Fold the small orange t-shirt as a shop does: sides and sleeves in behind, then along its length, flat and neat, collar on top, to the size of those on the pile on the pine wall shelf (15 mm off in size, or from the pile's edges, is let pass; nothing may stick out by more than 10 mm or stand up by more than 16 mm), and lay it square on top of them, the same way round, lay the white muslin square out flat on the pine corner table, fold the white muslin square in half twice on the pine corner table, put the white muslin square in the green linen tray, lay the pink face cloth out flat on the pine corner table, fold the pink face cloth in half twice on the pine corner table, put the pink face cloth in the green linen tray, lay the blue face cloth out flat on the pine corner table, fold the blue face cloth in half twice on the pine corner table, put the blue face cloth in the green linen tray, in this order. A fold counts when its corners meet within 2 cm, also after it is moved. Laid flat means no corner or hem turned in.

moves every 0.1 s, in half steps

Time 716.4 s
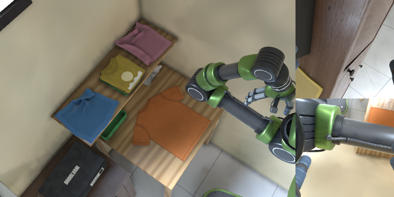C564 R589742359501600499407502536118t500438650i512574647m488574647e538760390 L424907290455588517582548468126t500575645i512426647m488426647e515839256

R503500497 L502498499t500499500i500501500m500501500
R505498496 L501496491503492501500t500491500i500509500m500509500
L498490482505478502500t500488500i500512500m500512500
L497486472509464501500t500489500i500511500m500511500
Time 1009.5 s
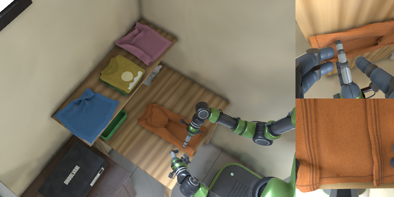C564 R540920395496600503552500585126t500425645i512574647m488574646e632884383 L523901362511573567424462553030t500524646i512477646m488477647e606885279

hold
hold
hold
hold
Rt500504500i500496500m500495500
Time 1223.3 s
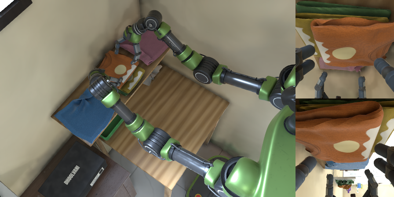C564 R455814462463579451584506446083t500450646i512550647m488550647e554814439 L438814435529579554416494554084t500551646i512450647m488449647e495820352

R492496501506500511500t500518498i500485499m500486499 L496496508508500510500t500493500i500502500m500505500
R492496501508500512500t500502500i500498500m500498500 L496496508508500510500t500498500m500503500
R492496501508500512500t500495500i500503500m500502500 L496496508508500510500t500493500i500506500m500506500
R491496499508500510500t500490500 L496496508506500511500t500502500i500501500m500501500
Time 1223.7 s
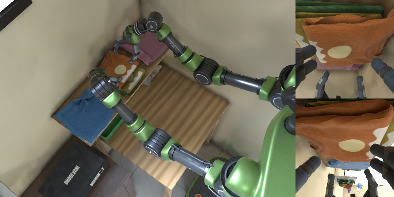C564 R453814463458578454583514446074t500454646i512545647m488545647e554816438 L437814436525578557417487554076t500546645i512453647m488453647e495822352

R491496499506500511500 L497496510508500510500t500502500
R492496501506500511500 L497496510508500510500
R490496501506500511500 L497496510508500510500m500499500
R492496501506500511500 L496496508506500511500
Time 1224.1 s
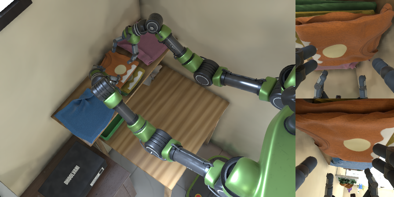C564 R451813463454577457582520447079t500451645i512547647m488547647e555818438 L436813438521577560418480553079t500549645i512452647m488453647e496823352

R492494501506500511500m500501500 L496496508506500511500
R496496499 L498496505
R497496499504500505500 L499496503504500505500
hold
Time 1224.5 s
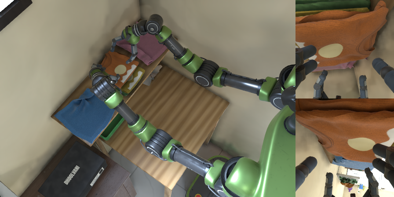C564 R450813463451576458582524447080t500451645i512547647m488548647e555819437 L435813439517577562418476553079t500549645i512452647m488453647e497824352

L502498499
hold
hold
R504512499 L504514499
R504528499 L504528499
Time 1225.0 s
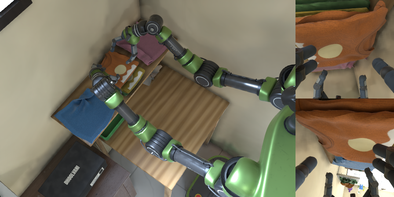C564 R450814463450576459581525448080t500451645i512547647m488548647e555819437 L435814439517576562419476553079t500549645i512452647m488453647e497824352

R504540499 L504540499
R502542499 L502540499
R502534499 L501534497
R501526497 L503526497
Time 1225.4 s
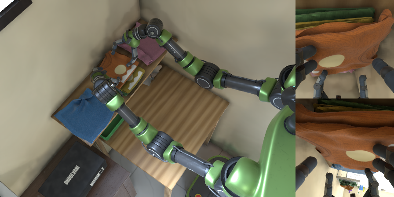C564 R450820463450576459581525447080t500451645i512548647m488548647e557823436 L435820439517576562419476553079t500549645i512452647m488453647e498828351

R503518497 L503520497
R503514497 L503514497
R507510496 L507510496
R512506492 L510506492i500500499
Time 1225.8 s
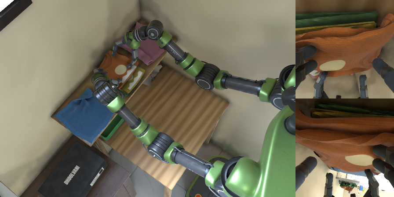C564 R450822463450576459581525448079t500451645i512547647m488548647e557824436 L436822439517576562419475553079t500549645i512453647m488453647e499830351

R516502490i500501500 L516504490
R517502488 L518502490
R517500488i500504500 L518502490i500496500
R519500487 L520500489
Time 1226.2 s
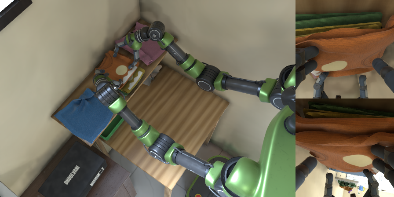C564 R452822462450576459581525447078t500451645i512545647m488548647e558827435 L438823438517576562418475552077t500549645i512456646m488453647e500832350

R519500487i500506500 L520500489i500494501
R519500487 L519500487
R520500489i500507500 L519500487i500493500
R518500490 L519500487
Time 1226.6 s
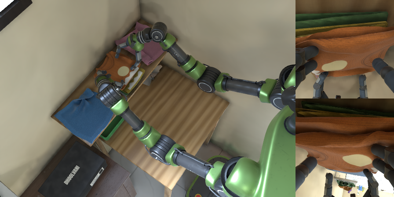C564 R455822460450576459581525447079t500451645i512545647m488548647e559829434 L440823436517576562419475552078t500549645i512455647m488453647e501834349

R518500490i500508500 L520500489i500492500
R517500488 L520500489i500492500
R519500487i500508499 L520502489i500492500
R519500487i500508499 L520502489
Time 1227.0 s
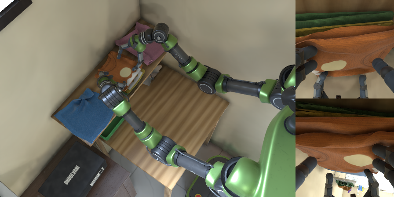C564 R457822459450576459581525447079t500451645i512547647m488548647e561832434 L443823435517576562419475553079t500549645i512453647m488453647e503836348

R519500487i500508499 L520502489i500492500
R517500488 L518500490
R514500491 L514500491i500491500
Li500492499
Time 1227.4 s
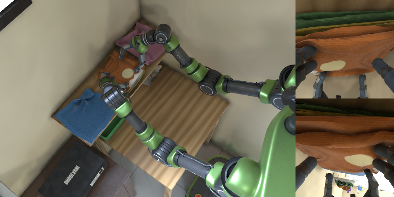C564 R459822457450576459581525447080t500451645i512549646m488548647e562834433 L445822433517576562419476553079t500549645i512452647m488453647e504837348

Li500492499
hold
hold
Ri500505500
hold
Li500494500
hold
hold
Ri500505501
Ri500504501 Li500495500
L504502499
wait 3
R506500498500502500500 L504502499500502500500
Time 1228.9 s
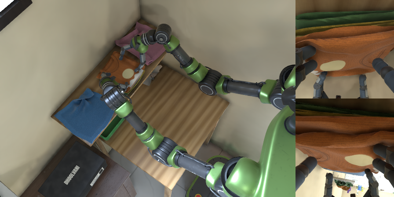C564 R460822457451576459581524447080t500451645i512548647m488548647e562834433 L445823433517576562419476553080t500549645i512452647m488453647e504838348

R508500497500504500500i500504499 L504502501500504500500i500495500
R509500497500506500500 L504502501500506500500
R511500496500506500500 L505502502500506500500
R511500496500506500500 L505502502500506500500
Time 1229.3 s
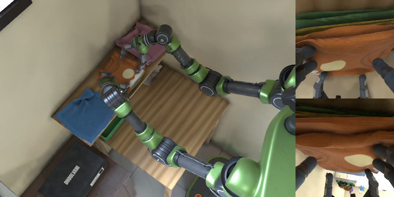C564 R461822457449576460580524445080t500451645i512548646m488548647e562835433 L445823433519576561420476555079t500549645i512452647m488453647e503837348

R511500496500506500500i500505500 L507502502500506500500
R509500497
L504500501
R504490499 L504490501
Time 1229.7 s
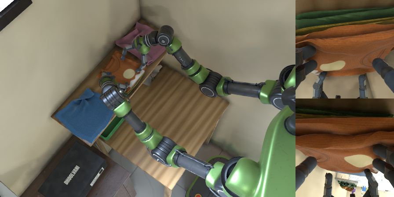C564 R462823457449577461579524443080t500451645i512547647m488548647e563836432 L446822434521577561421476557080t500549645i512452647m488453647e503837348

R504478499i500506500 L504480501
R504468499 L504472499
R504464499 L504466499i500498499
R504464499i500499500 L501464497i500501500
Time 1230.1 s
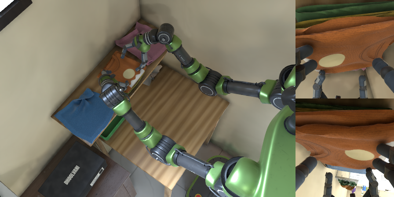C564 R462818457449577461579524443082t500451645i512553647m488548647e562835432 L446819434521577561421476557082t500549645i512448646m488453647e502835349

R502466499i500496500 L501464497i500504500
R502474499 L502474499
Ri500497500 Li500503500
Ri500498500
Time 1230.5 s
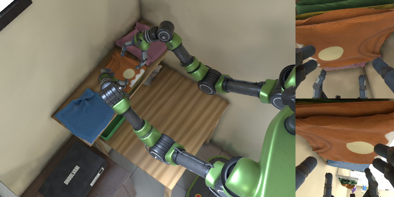C564 R462815457449577461579524443081t500451645i512549647m488548647e561832433 L446815434521577561421476557080t500549645i512451647m488453647e501833350

hold
hold
R509496489 L513498495
R514496480 L525498494
R520498472 L535498492
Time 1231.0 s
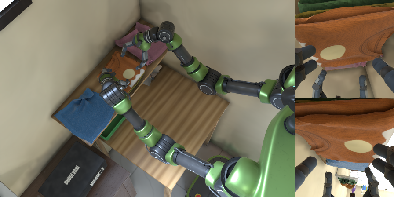C564 R463815455449577461579524443080t500451645i512548647m488548647e561833433 L448815434521576561421476557080t500549645i512451646m488453647e501833350

R524498471 L540496493
R524498471 L540496493
R524498471 L538498493
R521504476 L532504493
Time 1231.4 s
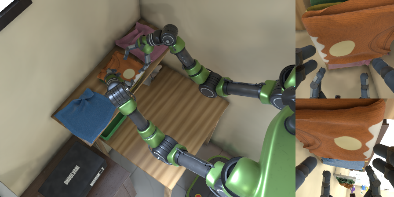C564 R466815451449576461579524443080t500451645i512548647m488548647e562836431 L454815433520576561421476557080t500549645i512451646m488453647e504836350

R519508481 L527510491
R518512483 L521514488
R516516486 L519516487
R513516489 L512514492
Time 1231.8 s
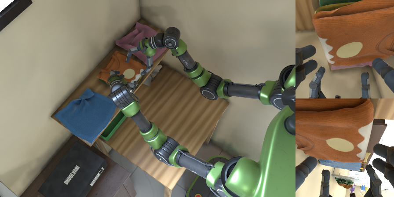C564 R469817449449576461579524443080t500451645i512548647m488548647e564839429 L457817431521576561421476557080t500549645i512451646m488453647e506839349

R507518496 L507516496
R504518499 L502518499
R500518500 L500518500
R497512503 L498512501
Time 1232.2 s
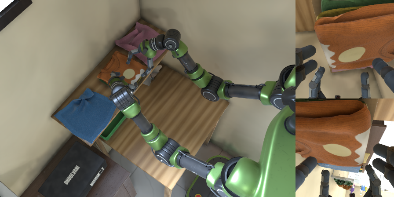C564 R469820449449577461579524443080t500451645i512548647m488548647e565841428 L457820431521576561421476557080t500549645i512451646m488453647e507841348

R495506504 L497506503
R493500504 L495502504
R493500504 L493500504
R493498504 L493500504
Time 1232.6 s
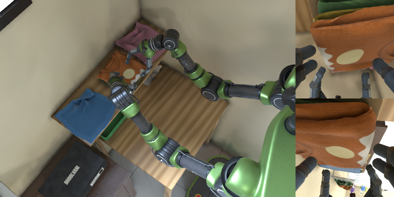C564 R468820449449577461579524443080t500451645i512548647m488548647e565841429 L456821432521576561421476557080t500549645i512451646m488453647e507841348

R493500504 L491498505
R493498504 L493498504
R493500504 L493498504
R494498506 L493500504
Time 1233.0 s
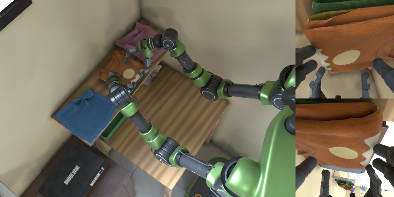C564 R466820450449577461579524443080t500451645i512548647m488548647e564840429 L454821433521576561421476557080t500549645i512451646m488453647e506840348

R494498506 L493498504
L495498504
hold
hold
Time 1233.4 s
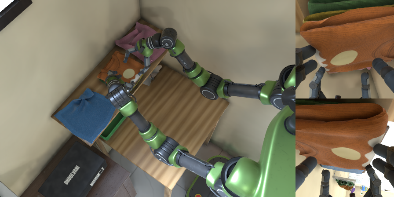C564 R465820451449576461579524443080t500451645i512548647m488548647e564839430 L453821434521576561421476557080t500549645i512451646m488453647e506839349

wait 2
R500498500 L500498500
R496500501 L499498503
R494500502 L497498503
R495498504 L495498504
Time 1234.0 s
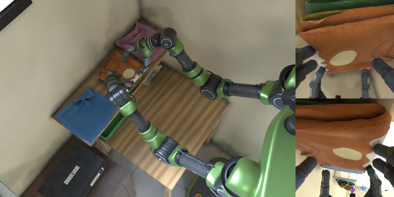C564 R464821452449577461579524443080t500451645i512548647m488548647e563839430 L452821434521576561421476557080t500549645i512451646m488453647e506839349

R495498504 L495498504
R495498504 L495498504
R495498504 L495498504
R495498504 L495500504
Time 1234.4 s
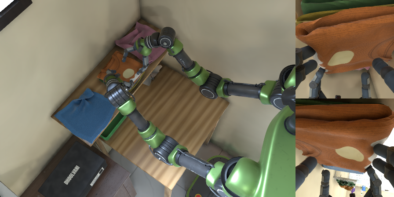C564 R463820453449577461579524443080t500451645i512548647m488548647e563838430 L451821435521576561421476557080t500549645i512451646m488453647e505838349

R495498504 L493500504
R495498504 L495498504
L496498501
hold
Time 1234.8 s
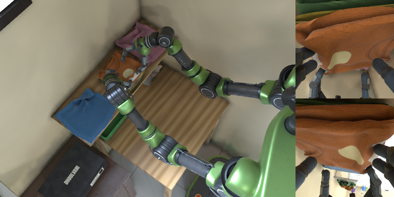C564 R462820453449577461579524443080t500451645i512548647m488548647e562837430 L450821436521576561421476557080t500549645i512451646m488453647e505837350

hold
L502498499
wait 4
L502498499
hold
hold
R500504500 L500504500
R500510500499500498500 L500510500499500498500
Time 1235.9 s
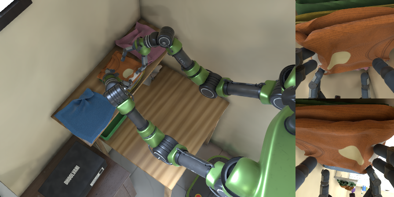C564 R462821453449577461579524443080t500451645i512548647m488548647e562837431 L450821436521576561421476557080t500549645i512451646m488453647e505837350

R500516500 L500516500
R500518500497500497500 L500516500497500497500
R500516500493500492500 L498514501493500492500i500501500
R499512503492500488500 L498512501490500489500
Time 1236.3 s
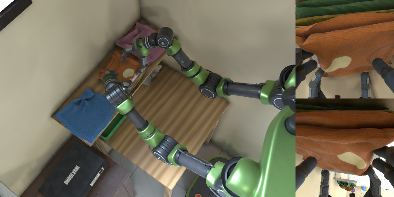C564 R462823453451577459579520443079t500451645i512547646m488548647e562837431 L450823436523577559421480557080t500549645i512451646m488453647e504837350

R497510503489500485500 L497512503489500485500
R497510503488500483500 L497512503488500483500
R497512503487500481500i500502500 L496512501488500483500
R499510503487500481500 L496512501488500483500i500501501
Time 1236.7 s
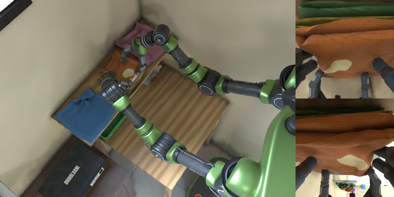C564 R461824454458578454581509442079t500451645i512547646m488548647e560832432 L449825437530578554419491558080t500549645i512452646m488453647e502832351

R499512503488500483500 L496512501488500483500
R499510503489500485500 L498510501488500483500
R500508500492500488500i500503501 L500508500490500489500
R500504500
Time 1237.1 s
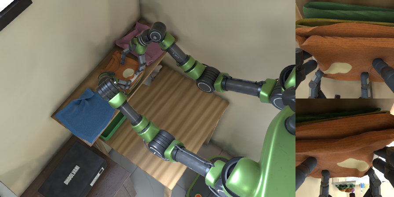C564 R461826454465579449581499441080t500451645i512547647m488548647e558828434 L449826437537579549419502558079t500549645i512452647m488453647e500828353

L502504499
Li500501500
hold
hold
Ri500501500
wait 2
R500502500t500491500i500510499m500509500 L500502500t500508500i500492501m500491500
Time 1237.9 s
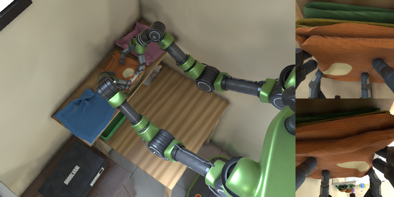C564 R461826454465579449581498441080t500451645i512549647m488548647e558827434 L449826437538579549419503558079t500549645i512452647m488453647e500827353

R498502501t500482500i500521499m500517500 L499502503t500517500i500481500m500483500
R497502503t500479500i500526498m500518500 L495502504t500518500i500475499m500482500
R495500504t500482499i500522497 L495502504i500478497
R495498504t500488498i500514496 L495500504t500508499i500485497
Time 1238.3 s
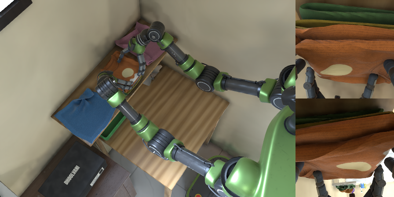C564 R460826455465579449581498441124t500429645i512575645m488566647e557827434 L448827438537579549419502559119t500567646i512427646m488434647e499826354

R495498504i500498500 L495498504t500505499i500501500
R495498504t500504501i500492503m500498500 L495498504i500507501
R495498504t500515504i500485505m500492502 L495496504
R495498504t500506502i500494502m500499500 L495498504t500496501i500503501m500502500
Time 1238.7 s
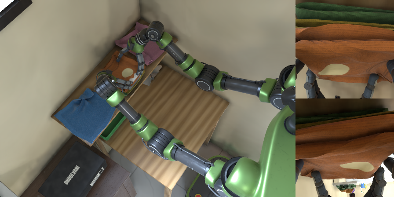C564 R459826456465579449581498441115t500434647i512568647m488563648e557825435 L447826439537579549419502559121t500571645i512432646m488434647e499825354

R497498503t500510503i500491502m500494501 L495498504t500490502i500504502m500506501
R497498503t500513502i500488502m500490501 L497498503t500488503i500505503m500507502
R495498504t500510502i500491502m500492501 L497498503t500492502i500505502m500505501
Rt500505500i500496500m500497500 L497498503t500497500i500502500m500501500
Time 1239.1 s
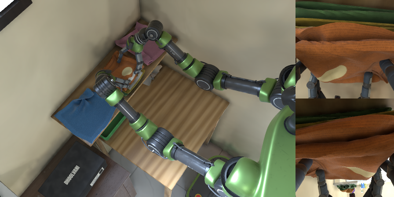C564 R458826457465579449581498441096t500444649i512558649m488555649e556824435 L446826439537579549419502559105t500560647i512435648m488440648e498824354

R497500503503500501500t500499499 L497500503503500501500t500501499i500500499m500499499
R498500501t500497499i500502499m500503499 Lt500502499i500498499m500498499
Rt500496499i500502499 Li500499499
R500498500500500500500t500496499i500502499m500502499
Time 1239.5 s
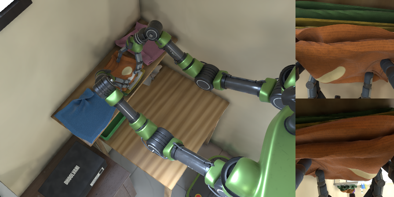C564 R457826457465579450581499441101t500441648i512560648m488558648e556824435 L445826440537579550419501559108t500561647i512434647m488438647e498824354

R502498499t500496498i500502499m500502499 L501498497
Ri500502499m500502499 Lt500501499
hold
Lt500501499
hold
Ri500499500
Lm500500499
L502498499
Rt500496500i500503500m500503500 Lt500503501i500498500m500497500
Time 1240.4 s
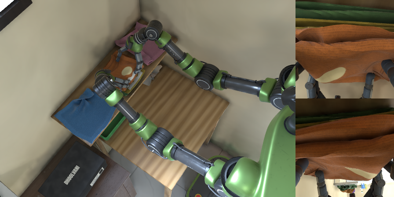C564 R457826457465579450581499441106t500438646i512561647m488560647e556823435 L445826440537579550419501559109t500563645i512434647m488439647e498824354

R500500500t500491500i500509500m500509500 L500498500497500499500t500509500i500495500m500491500
R498500501499500498500t500488500i500512500m500512500 L498500501t500511500i500493500m500488500
Rt500490500m500511500 Lt500509500
R498498501 L499500503t500505500i500497500
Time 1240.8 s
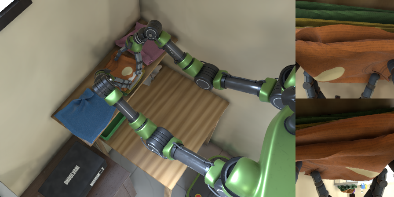C564 R457826457465579449581498441125t500428646i512572647m488570647e556823435 L444826440537579549419502559126t500572646i512428647m488428647e498823355

R498498501t500497499i500501500 L499498503
R498498501t500499500
R498498501t500500499 L498498501
Rt500501500
